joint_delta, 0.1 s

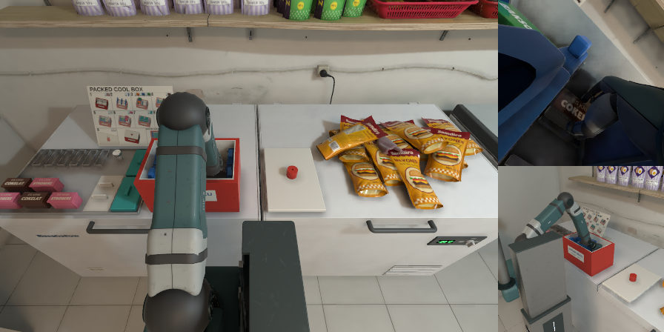R joints 89 51 108 -25 2, 92 -595 80, 3 -16 -99, -1 -99 16, 25, tips 16 19 124, 16 74 125, 7 45 63. Torso joints 755. Base. Head -90 48. Camera -60 94 865, 0 -67 -74, -100 0 0

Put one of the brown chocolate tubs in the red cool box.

R502510497492499485t502522495i501479494m500500500 B500500500
